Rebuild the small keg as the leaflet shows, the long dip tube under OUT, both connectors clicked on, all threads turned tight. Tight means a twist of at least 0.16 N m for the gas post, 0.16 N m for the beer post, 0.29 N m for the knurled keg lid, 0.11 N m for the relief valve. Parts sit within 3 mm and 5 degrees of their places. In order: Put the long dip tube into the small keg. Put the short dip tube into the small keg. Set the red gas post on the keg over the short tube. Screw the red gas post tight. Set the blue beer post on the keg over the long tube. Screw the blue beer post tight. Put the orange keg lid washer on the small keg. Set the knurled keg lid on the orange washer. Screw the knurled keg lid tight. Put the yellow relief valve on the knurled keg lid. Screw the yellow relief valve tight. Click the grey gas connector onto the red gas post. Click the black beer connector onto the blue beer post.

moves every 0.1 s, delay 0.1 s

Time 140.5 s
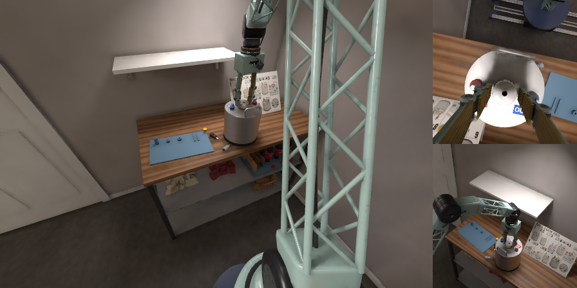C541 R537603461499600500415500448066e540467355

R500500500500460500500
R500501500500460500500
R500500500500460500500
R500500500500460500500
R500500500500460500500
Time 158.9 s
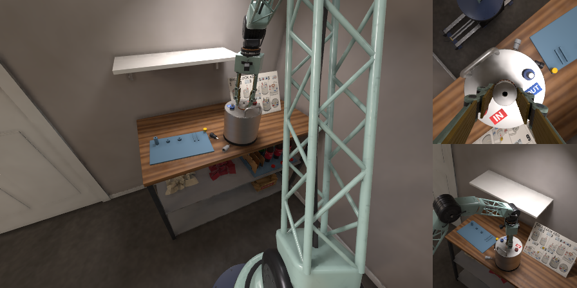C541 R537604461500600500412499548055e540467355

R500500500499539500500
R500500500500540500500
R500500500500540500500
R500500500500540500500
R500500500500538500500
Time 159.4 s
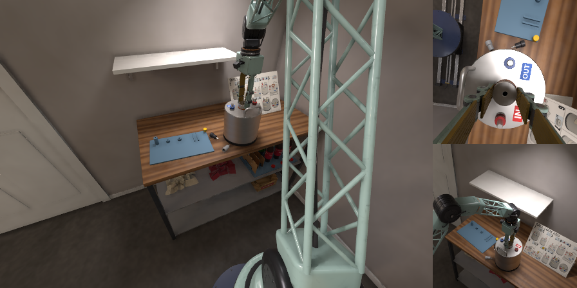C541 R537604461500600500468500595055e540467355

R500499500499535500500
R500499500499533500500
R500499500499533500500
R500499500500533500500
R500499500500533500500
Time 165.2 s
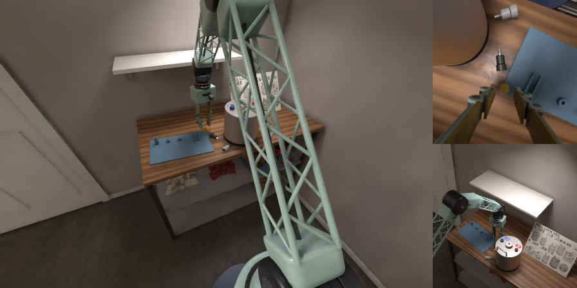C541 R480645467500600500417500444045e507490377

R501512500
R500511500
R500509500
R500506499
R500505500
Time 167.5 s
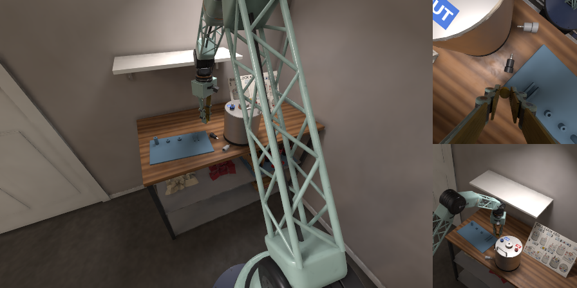C541 R483632467499600501444501417024e510484372

R513457499499470499500
R516457499499471500500
R518458499499471500500
R520459498499470500500
R524461497499470499500
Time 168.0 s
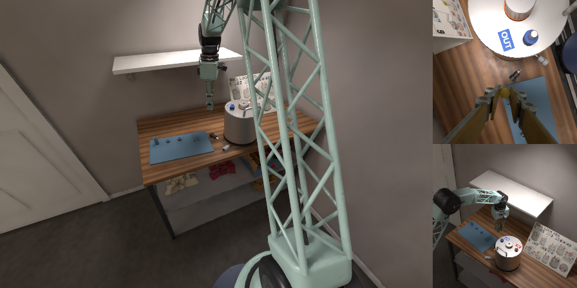C541 R491608466499600501497501400024e516475362

R528463498499471499500
R530466498499471499500
R533470497499471499500
R535476496500472499500
R537481496500472499500
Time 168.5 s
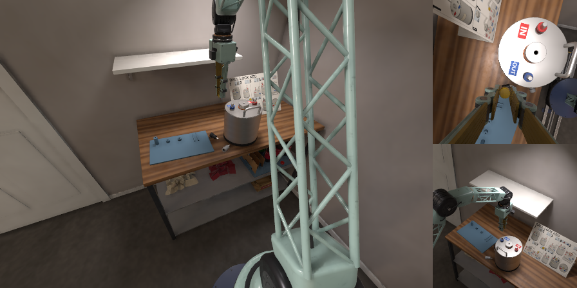C541 R508589464499600501554501416024e527466353

R539486496499473499500
R540493497499473499500
R540500496500473499500
R539507496500473499500
R533513496500476498500
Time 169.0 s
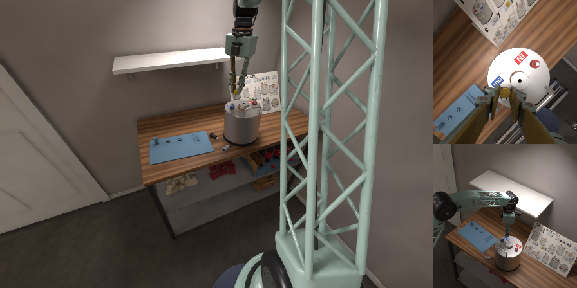C541 R527586462498600500586501449024e535464350

R525517498500481498500
R515515498500488498500
R508512499500493499500
R503507500
R501504500
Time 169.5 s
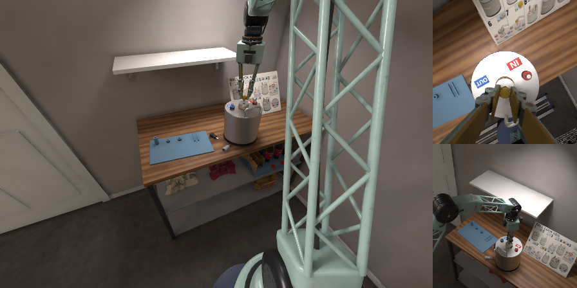C541 R537593461499600500596501474024e540465351

hold
R499500500
hold
hold
hold
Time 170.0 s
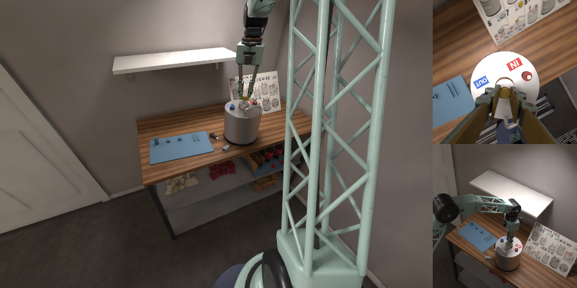C541 R537593461500600500596500474024e540465352

R500502500
R500503500
R500504500
R500504500
R500505500
R500505500
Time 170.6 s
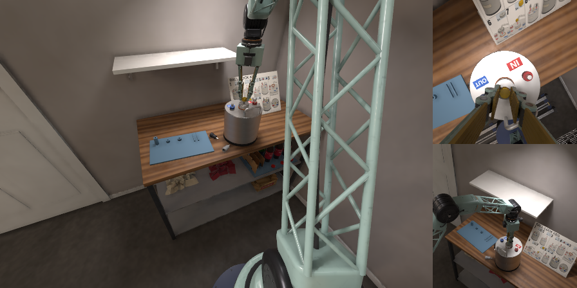C541 R537595461500600500596500474024e540465352

R500505500
R500505500
R500504500
R500504500
hold
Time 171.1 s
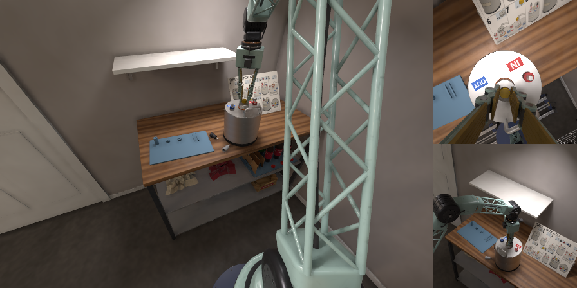C541 R537597461500600500596500474024e540466353

R500500500
hold
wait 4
R500500499500517500506
R500500499500533500500
R500500499500540500500
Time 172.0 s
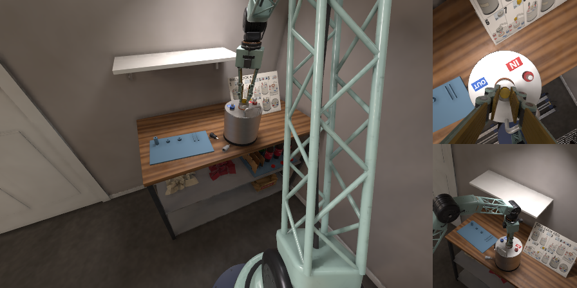C541 R537597461500600500591500458024e540466353

R500500499500541500500
R500500500500540500500
R500500500500540501500
R500500500500540501500
R500500500500540500500
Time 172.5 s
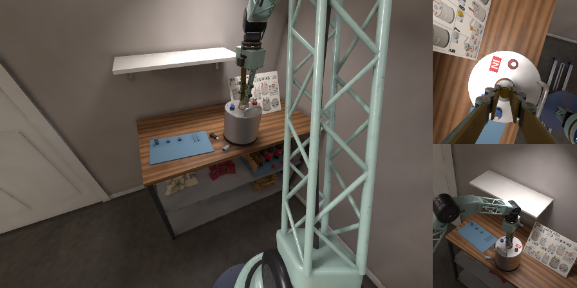C541 R537597461500600500544500410025e540466353

R500500500500540500500
R500500500500540500500
R500500500500540500500
R500500500499540500500
R500500500500540500500
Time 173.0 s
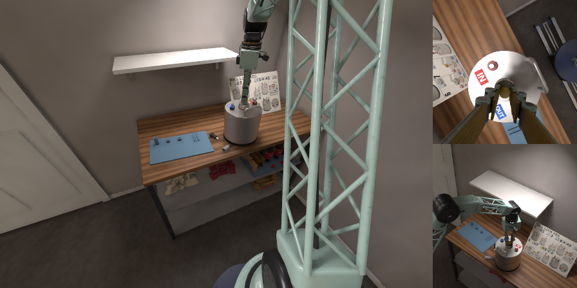C541 R537597461500600500470500405025e540466353

R500500500500540501500
R500500500500540500500
R500500500499540500500
R500500500499540500500
R500500500500540501500
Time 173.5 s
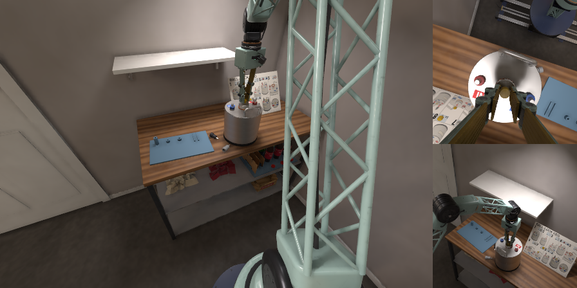C541 R537598461500600500413500451025e540466353

R500500500500540500500
R500500500500540500500
R500500500500540500500
R500499500500540500500
R500499500500540500500
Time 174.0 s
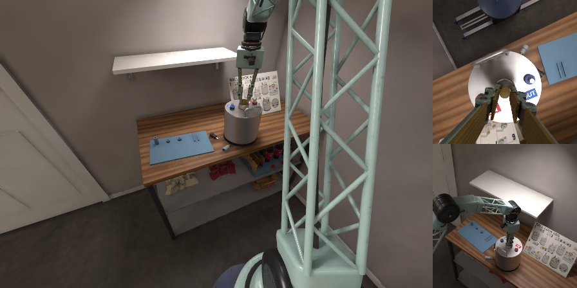C541 R537598461500600500403500525025e540466353

R500499500500540500500
R501499500500540500500
R501499500500540500500
R501499500500540500500
R500499500500540500500
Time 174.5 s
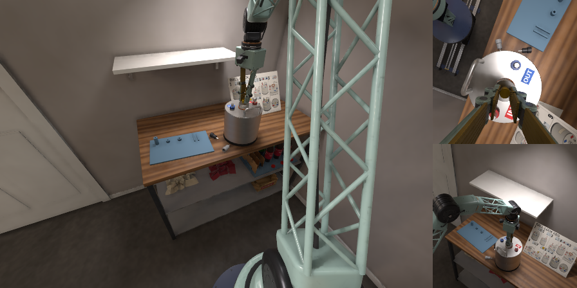C541 R537598461500600500447500584025e540466353

R500499500500540500500
R501499500500540500500
R501499500500540500500
R501499500499540500500
R501499500500540500500
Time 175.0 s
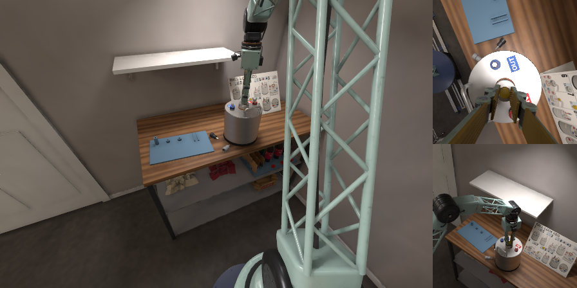C541 R537598461499600500519500598025e540466353

R501499500500540500500
R501499500500540500500
R500499500499540500500
R500499500499540500500
R501499499500535500500
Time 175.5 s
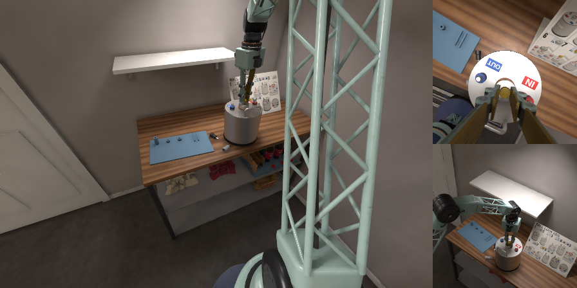C541 R537598461499600500581500558025e540466353

R501500499500520500500
R501500500500508500510
hold
hold
hold
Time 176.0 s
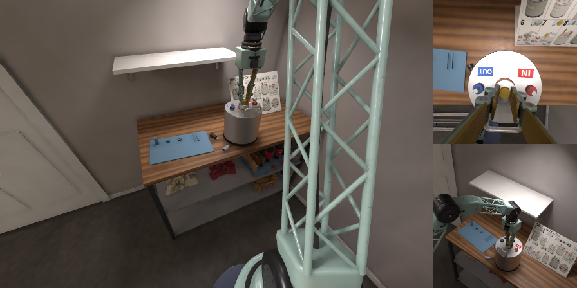C541 R537598461499600500596500527026e540466353

hold
hold
R499500499500494500500
R499500499500479500500
R500500500500466500500
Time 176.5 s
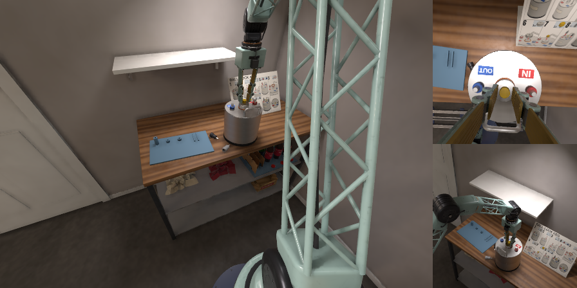C541 R537598461500600500594500534035e540466353

R500500501500460500500
R500500500500459500500
R500500500500459500500
R500500500500460500500
R500500500500460500500
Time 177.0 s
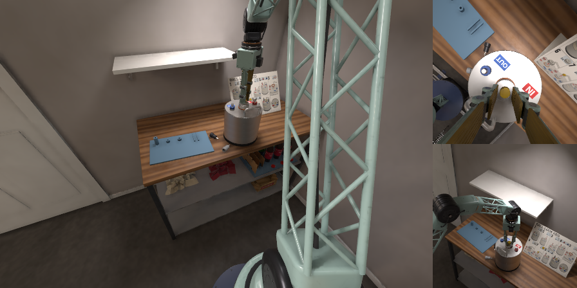C541 R537598461500600500546500589035e540466353

R500500500500460500500
R500500500500460500500
R500501500500460500500
R500500500500460500500
R500500500500460500500
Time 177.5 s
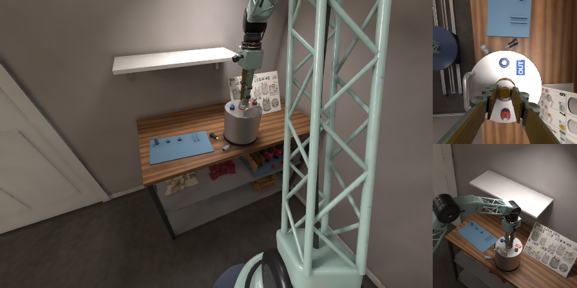C541 R537598461500600500472500596035e540466353

R500500500500460500500
R500500500500460500500
R500500500500460500500
R500500500500460500500
R500500500500459500500
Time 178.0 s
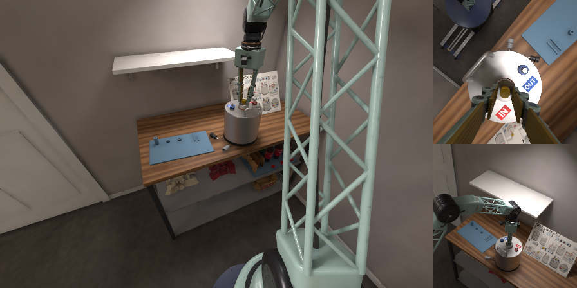C541 R537598461500600500414500550035e540466353

R500500500500459500500
R500500500500460500500
R500500500500460500500
R500500500500460500500
R500500500500460500500
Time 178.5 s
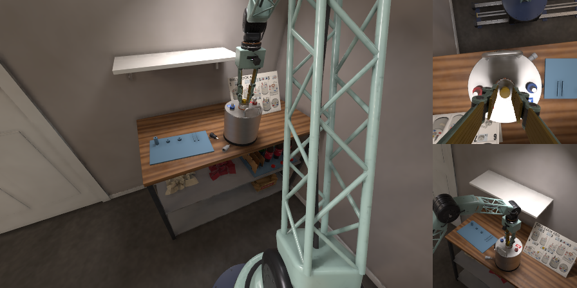C541 R537598461500600500405500469035e540466353

R500500500500460500500
R500500500500460500500
R500500500500460500500
R500500500500460500500
R500500500500460500500
